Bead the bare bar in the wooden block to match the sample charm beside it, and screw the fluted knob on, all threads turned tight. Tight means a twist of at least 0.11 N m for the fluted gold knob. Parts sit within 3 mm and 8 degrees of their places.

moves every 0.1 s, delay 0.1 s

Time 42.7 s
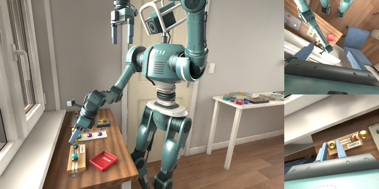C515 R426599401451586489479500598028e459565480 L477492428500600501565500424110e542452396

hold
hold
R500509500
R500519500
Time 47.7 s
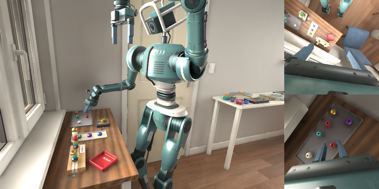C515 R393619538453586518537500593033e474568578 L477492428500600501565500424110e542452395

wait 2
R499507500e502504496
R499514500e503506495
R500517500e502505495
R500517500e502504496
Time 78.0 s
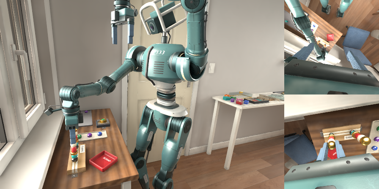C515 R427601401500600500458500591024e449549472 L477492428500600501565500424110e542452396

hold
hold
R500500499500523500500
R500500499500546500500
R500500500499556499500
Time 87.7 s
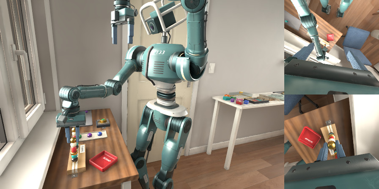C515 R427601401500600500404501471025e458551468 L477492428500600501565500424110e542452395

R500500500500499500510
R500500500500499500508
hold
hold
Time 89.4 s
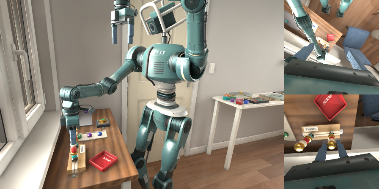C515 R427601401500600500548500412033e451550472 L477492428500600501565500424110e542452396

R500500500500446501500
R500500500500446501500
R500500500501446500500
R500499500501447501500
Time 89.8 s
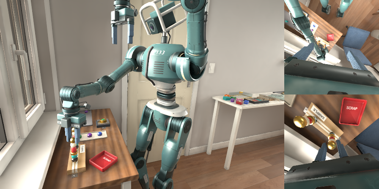C515 R427601401500600500598500483033e448548473 L477492428500600501565500424110e542452396

R500499500501447501500
R500500500501446501500
R499500500501446500500
R500500500500446500500
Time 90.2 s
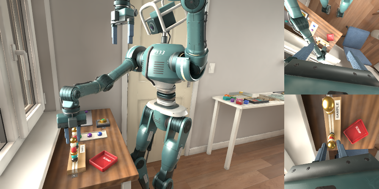C515 R427601401500600500582500557033e446546473 L477492428500600501565500424110e542452396

R500500500500447501500
R500500500500447501500
R500500500501446501500
R500500500501449501500
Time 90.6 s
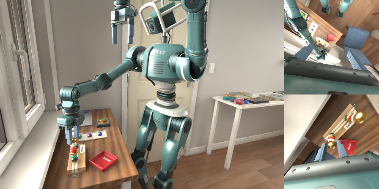C515 R427601401500600500518500598033e444544474 L477492428500600501565500424110e542452396

R500500500500468500500
R500500500500488500500
hold
R500500500500500500467
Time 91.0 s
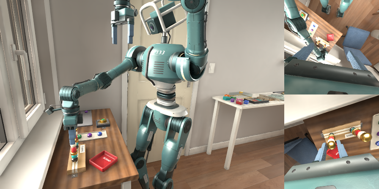C515 R427601401500600500469500595033e443543474 L477492428500600501565500424110e542452396

R500500500
R500500500500501500500
hold
R500500500500504500500
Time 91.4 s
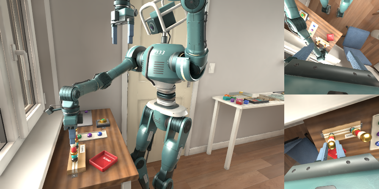C515 R427601401500600500470500595024e443543474 L477492428500600501565500424110e542452396

R500500500500522500500
R500500500499541499500
R500500500499552499500
R501500499499553499500
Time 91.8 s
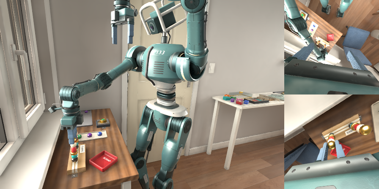C515 R427601401500600500500500600024e443544474 L477492428500600501565500424110e542452396

R501500499499553499500
R500500499499554499500
R500500499499554499500e502502500
R500500500499554500500
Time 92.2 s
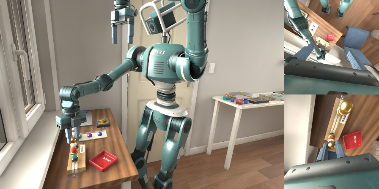C515 R427601401500600501570499571024e446546473 L477492428500600501565500424110e542452396

R500500500499553500500
R499500500499553499500
R499500499499554499500
R500500500499554500500
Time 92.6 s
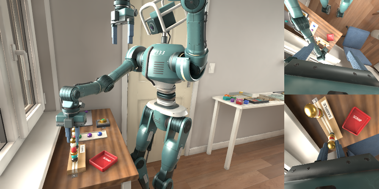C515 R427601401500600500600500500024e447547473 L477492428500600501565500424110e542452396

R500500500499553500500
R500500500499553499500
R500500500499554499500
R501500499499554499500
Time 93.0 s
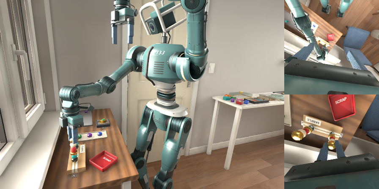C515 R427601401500600500571500429024e450549472 L477492428500600501565500424110e542452396

R500500499499554499500
R500500499499553499500
R500500499498554500500
R501500499498554500500
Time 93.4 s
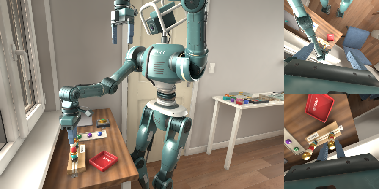C515 R427601401500600501500501400024e453550470 L477492428500600501565500424110e542452396

R500500499498553500500
R500500500499554499500e504501499
R500500500499554499500
R500500500499550500500
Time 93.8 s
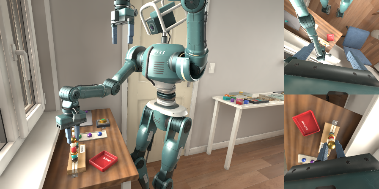C515 R427601401500600501436501423024e456551469 L477492428500600501565500424110e542452396

R500500499499532500500
hold
hold
hold
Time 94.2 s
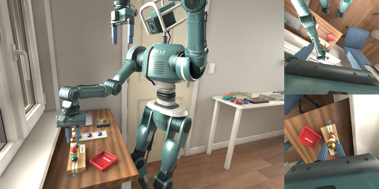C515 R427601401500600501404501471024e458551469 L477492428500600501565500424110e542452396

R500500500500500501510
R500500500500500501509
R500501500
hold
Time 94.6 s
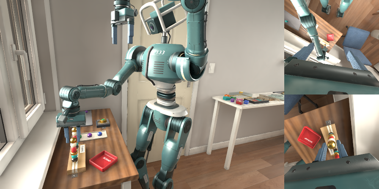C515 R427601401500600501404500471033e458551469 L477492428500600501565500424110e542452396

R500500500500488500500
R500500500500467500500
R499500500500451500500
R499500500500446500500
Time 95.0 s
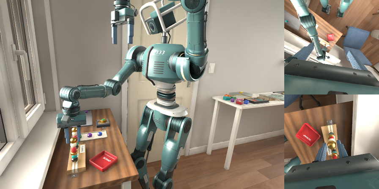C515 R427601401500600500413500451033e457551469 L477492428500600501565500424110e542452396

R500500500501446501500
R501500500501445501500
R500500500501446501500
R499500500500446500500
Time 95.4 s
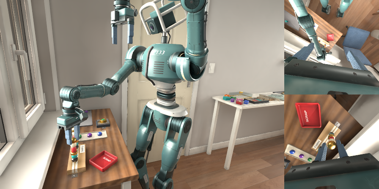C515 R427601401500600500474500403033e454551470 L477492428500600501565500424110e542452396

R500500500500446500500
R500500500501446501500
R500500500501446501500e491494503
R500500500501446501500
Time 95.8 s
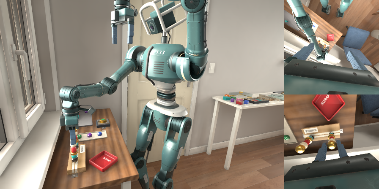C515 R427601401500600500542500409033e451550472 L477492428500600501565500424110e542452396

R499500500501445501500
R500500500501445500500
R500500500501445500500
R500499500500446501500
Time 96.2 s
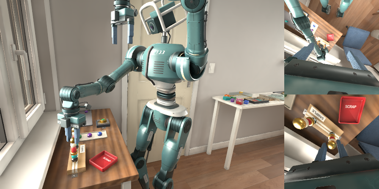C515 R427601401500600500597500477033e448547473 L477492428500600501565500424110e542452395

R500499500500446501500
R500500500501446501500
R500500500501445501500
R500500500501445500500
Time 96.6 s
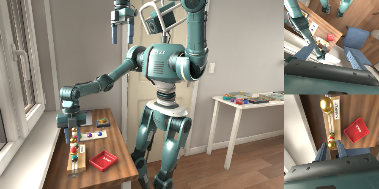C515 R427601401500600500585500553033e446546473 L477492428500600501565500424110e542452395

R500500500501446500500
R500500500500446501500
R500500500500445501500
R500500500500446501500
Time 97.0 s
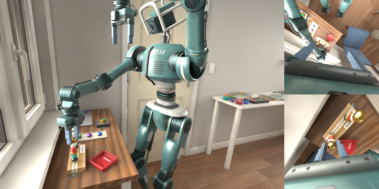C515 R427601401500600500520500598033e444544474 L477492428500600501565500424110e542452395

R500500500501446501500
R500500500501446501500
R500500499501458500500
R500500500500479500500
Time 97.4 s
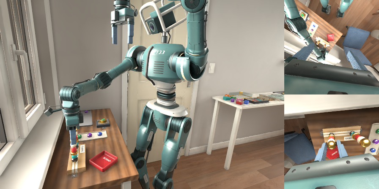C515 R427601401500600500444500583033e442543474 L477492428500600501565500424110e542452395

hold
R500500500500499500500
R500500500500500500467
hold
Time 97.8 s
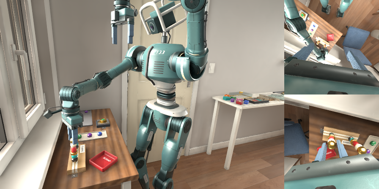C515 R427601401500600500430500571033e442542474 L477492428500600501565500424110e542452395

R500500500
hold
hold
hold
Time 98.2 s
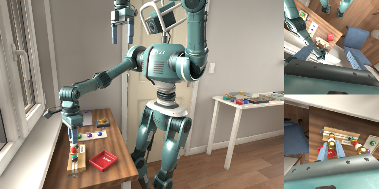C515 R427601401500600500430500571025e442542474 L477492428500600501565500424110e542452395

R500500500500512500500
R500500500500533500500
R500500500499548500500
R500500500499553499500e501502500
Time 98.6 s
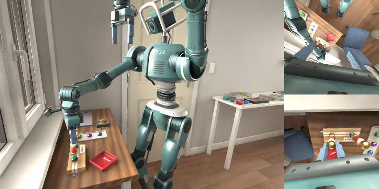C515 R427601401500600500455500589025e443543474 L477492428500600501565500424110e542452395

R500500500499554499500
R500500499499555499500
R500500499499554499500
R500500499499554499500
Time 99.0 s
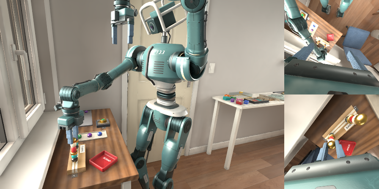C515 R427601401500600501522499597025e444544474 L477492428500600501565500424110e542452395

R500500499498555499500
R500500500498554500500
R500500500499554500500
R500500500499554499500
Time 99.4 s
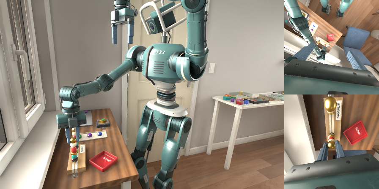C515 R427601401500600500590500544025e446546473 L477492428500600501565500424110e542452395

R500500499499555499500
R500500500499554500500
R500500500500554499500
R500500500499554499500
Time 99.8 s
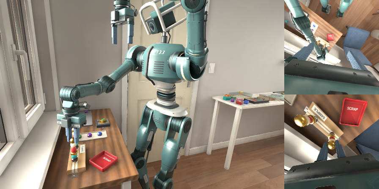C515 R427601401500600500597500475025e449548473 L477492428500600501565500424110e542452395

R500500500499555499500e503503499
R500500500499554499500
R500500500499554499500
R501500499499554499500
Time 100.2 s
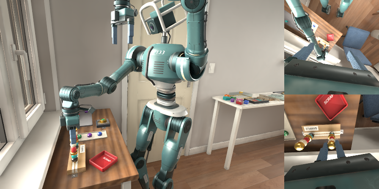C515 R427601401500600500542500409025e451549472 L477492428500600501565500424110e542452395

R501500499499554499500
R500500500499554499500
R500500500499550500500
R500500499499541500500
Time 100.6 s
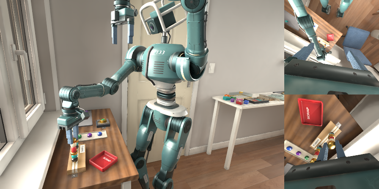C515 R427601401500600501465501406025e454550470 L477492428500600501565500424110e542452396

R500500499499530500500
R500500500499523500500
R500500500499515500500
hold
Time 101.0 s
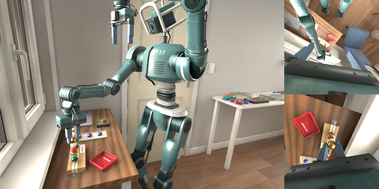C515 R427601401500600500430500429025e456551470 L477492428500600501565500424110e542452396

hold
hold
R500500500500510500500
R500500500500519500500
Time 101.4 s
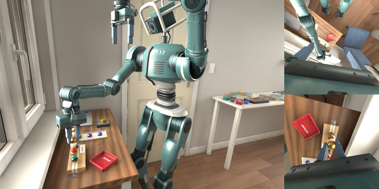C515 R427601401500600500428500430024e456551470 L477492428500600501565500424110e542452396

R500500500500518500500
R500500500500513500500
R499500500500507500500
hold
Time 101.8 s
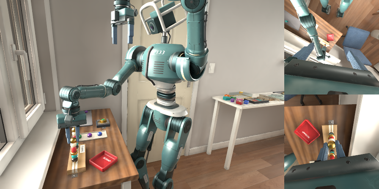C515 R427601401500600500414500449024e457551469 L477492428500600501565500424110e542452395

R500500500
hold
R500500500500501500518
hold
hold
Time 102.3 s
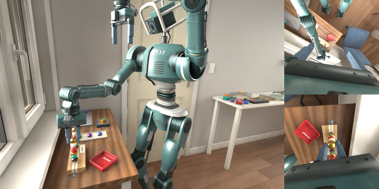C515 R427601401500600501413500450032e457551469 L477492428500600501565500424110e542452395

hold
R500498500
R500487500499500500500
R500475501498500501500e495501503
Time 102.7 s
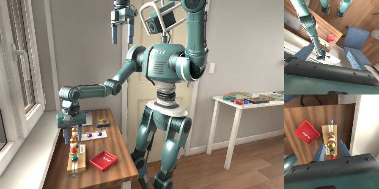C515 R427601401500600500413500451042e457551469 L477492428500600501565500424110e542452395

R501469502495500503500e491507510
R502469504492500504500e492514516
R503471506490500505500
R504474508489500505500
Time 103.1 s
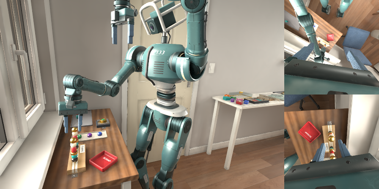C515 R427587402496600491413492451042e455554473 L477492428500600501565500424110e542452395

R506478510491500505500
R505482510493500504500
R503490506
R501497502
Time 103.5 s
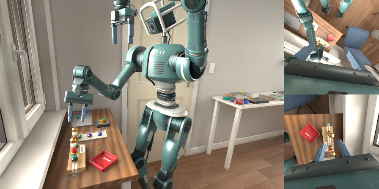C515 R429578406489597478414480453042e455562479 L477492428500600501565500424110e542452396

R500500500
R500500500500500500500
hold
hold
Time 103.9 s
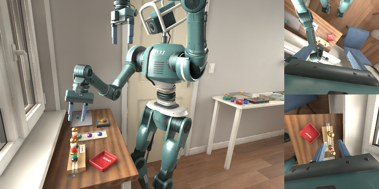C515 R429578406489597478414480453042e455562479 L477492428500600501565500424110e542452396

hold
hold
hold
hold
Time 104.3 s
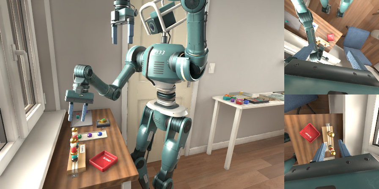C515 R429578406489597478414480453042e455562479 L477492428500600501565500424110e542452396

done
